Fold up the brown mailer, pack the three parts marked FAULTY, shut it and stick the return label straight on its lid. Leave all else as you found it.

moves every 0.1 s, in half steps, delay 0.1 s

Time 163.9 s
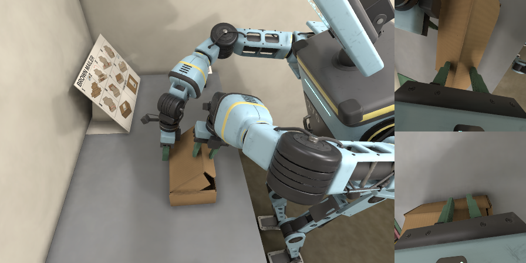C546 R473686395484596478491521597030e523604465 L505663379465594497593535508047e544584312

L504542501499500520500
R500502500 L504538501499500510505
L506534500499500507500
L503528500499500507503
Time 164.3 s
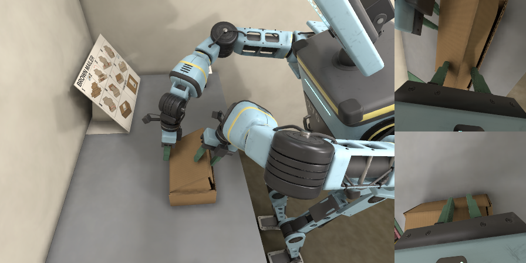C546 R473686395484596478491521597030e523604465 L506670379453588496588547508052e543586314

L503522500
L504520501500500500516
L513518500500500494500
L521516502501500490500
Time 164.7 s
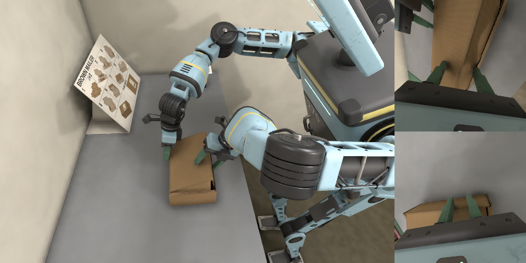C546 R473686395485596478491521597030e523604465 L507676379450587495586550508072e542589315

L521520502502500488500
L516522503502500486500
L509522502502500486500e496508502
L506522502502500486500
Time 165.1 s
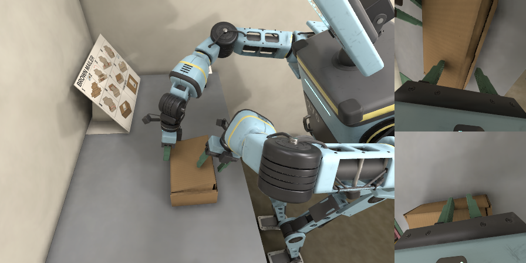C546 R473686395485596478491521597030e523604465 L511680380458591496590542508072e541591315

L504524501500500487500
L503524500501500490500
L500518500
L500508500
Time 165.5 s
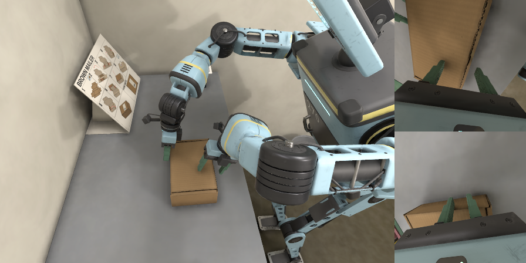C546 R473686395485596478491521597030e523604465 L512684380465594497593535509072e540594315

hold
hold
L500508500
L500512500
hold
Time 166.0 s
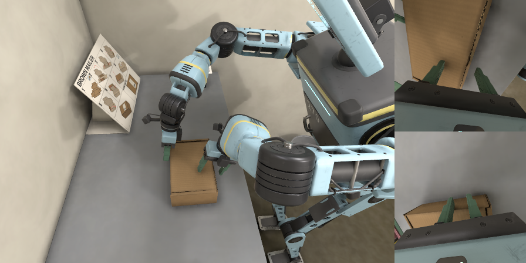C546 R473686395485596478491521597030e523604465 L512685380465593497593535509072e540594315

L500512500501500496500
hold
hold
R492458504499500502500 L500482500
R485418511495504503496 L500452497
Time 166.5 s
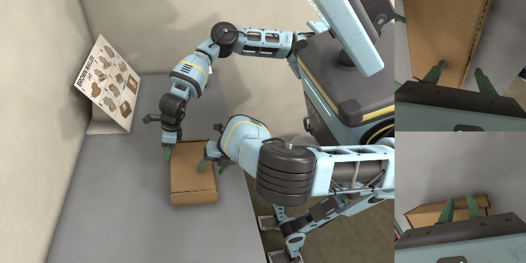C546 R473686395485596478491521597030e524603466 L512684380465593497593536509072e541594315

R477410533484512507500 L496434489501496496500
R471434556474518509500 L498442477504492495500e520462473
R463458576466522513500 L494450466505488494500
R462476586462526515500 L490458455506486492460
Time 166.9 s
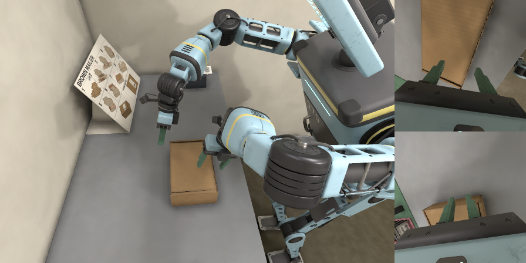C546 R467668404475591466499535594026e528597484 L511672376468595497594533513072e545586308

R461484590460528516500 L490472444509482492460
R462486588459528518500e544524600 L490486434509478492460
R462486591459526518500e546526588 L490492431509478489460
R461484593459526515500 L489492433509478489460
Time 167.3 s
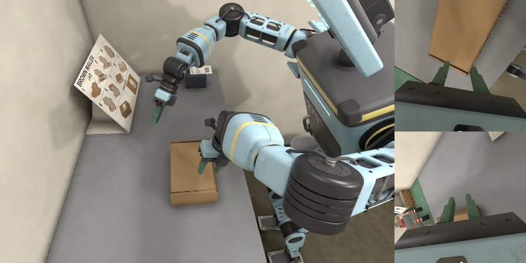C546 R458664423456573448511562578026e537602506 L509666363474597499592525529035e551585295

R461486593459528515500 L487492434509478489473
R461486593459528518500 L486490433509478489500
R463488594459528518500 L489490433511478491500
R463492594460526516500 L490490434509478492500
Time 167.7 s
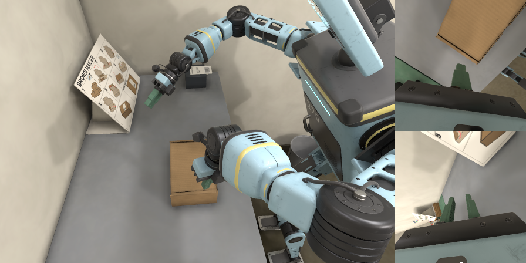C546 R451661441439552441516582555026e545610517 L506664350481598502589516543000e556588287

R467494582466524516500 L491492443506482492500
R474496572471520512500e534574516 L490494453506484492500e522502480
R475494560473518511500e529572506 L492494457506484492500
R477496562474518512500e527576499 L492494457505486494500
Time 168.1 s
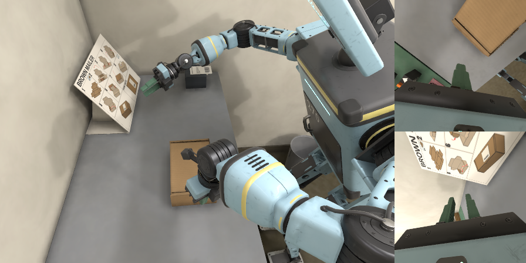C546 R444659460423529443514595528026e554627524 L504663338486599507582507557000e562589279

R476496563474518512500e523576491 L490494455505486494500
R477494562474518512500e521572484 L491492458507486495500
R485498540482512509500 L496496473504490495500
hold
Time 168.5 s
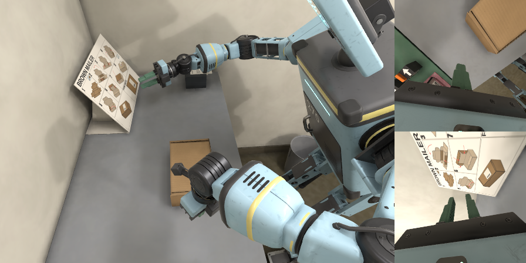C546 R438658475414511450509599507026e560642523 L502661328490599510575501566000e566591275

L500500500500500500500
hold
hold
R500500500
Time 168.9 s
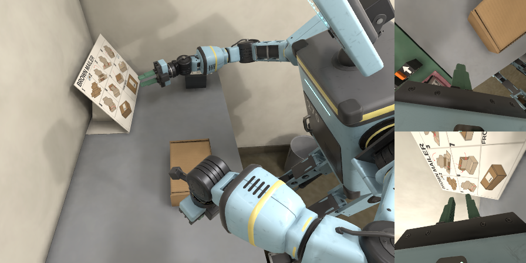C546 R438658477413508452507600504026e560645522 L502661327491599511574500567000e567591274

B500501498
B498504489
B497509477
L501500498 B495515464
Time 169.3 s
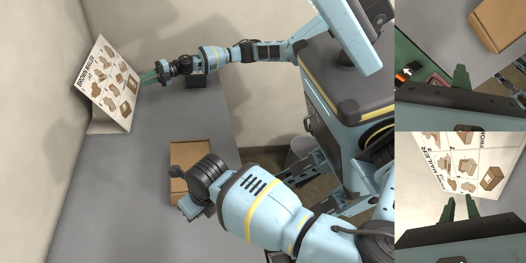C546 R441658482411508455507600504026e565645522 L500661330491599511577500564000e563591275

B494520453
B493524443
B492526435
B491528429
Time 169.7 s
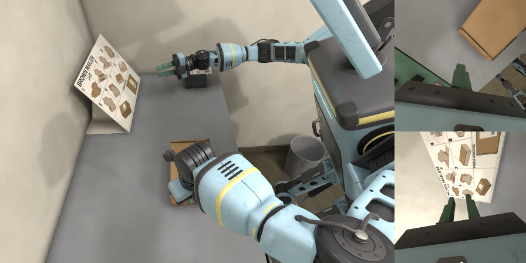C546 R461658502405508471508600503026e591645521 L494661342493599512586500550000e547591278

B491530426
B492531426
B492530428
B492528431
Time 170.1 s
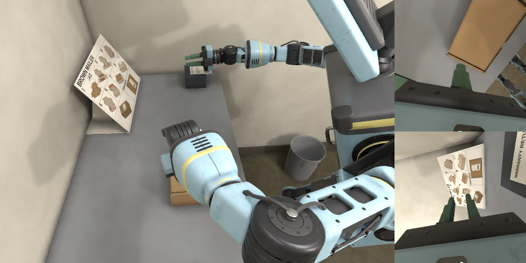C546 R490658521401508490508600501026e616645516 L490661358496599513595500532000e531591284

B492526436
B493523444
B494519454
B496514466
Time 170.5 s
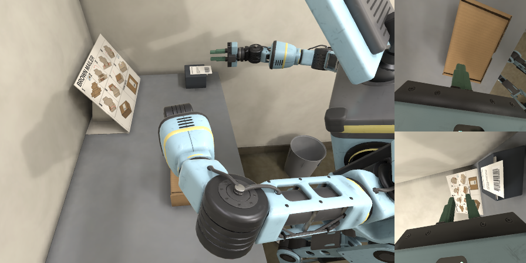C546 R519658534401508509508600500026e643645505 L488661374498599514599500514000e514591294

B497508478
B499503491
hold
hold
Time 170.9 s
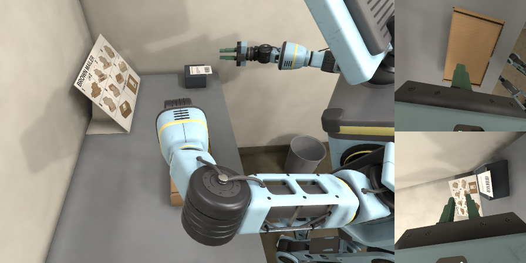C546 R528658537401508514508600499026e652645499 L489661379499599514600500508000e508591298

hold
hold
hold
hold
R494544498
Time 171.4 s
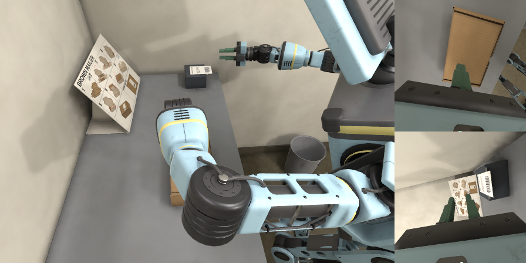C546 R527658537401508514508600499026e652645499 L489661379499599514600500508000e508591298

R490586497500498500500
R490606494498498499500
R490594497498498499500
R486560498
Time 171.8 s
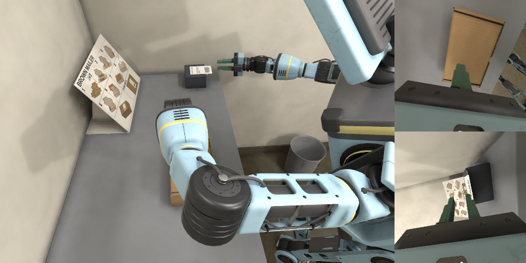C546 R526675537401509513509600499026e647656493 L488661379499599514600500508000e508591298

R477520502
R465502504
R459500505
R472500502
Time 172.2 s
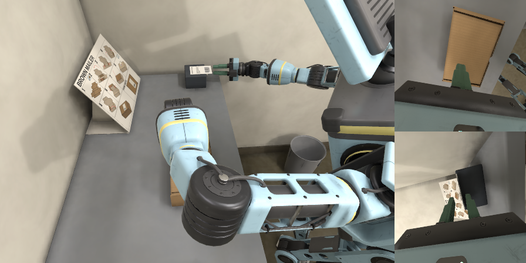C546 R518680537401509513509600499026e636660489 L488661379499599514600500508000e508591298

hold
hold
R502500501500500500474
hold
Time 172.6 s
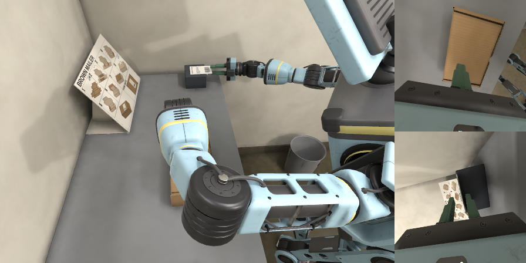C546 R517680538401509513509600499020e634659489 L489661379499599514600500508000e508591298

hold
hold
hold
hold
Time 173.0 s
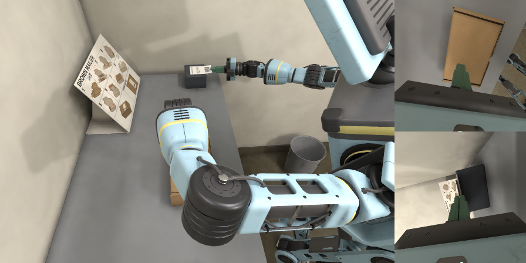C546 R517680538401509513509600499000e634659489 L488661379499599514600500508000e508591298

R503482500
R503466500
R506458500
R504454498
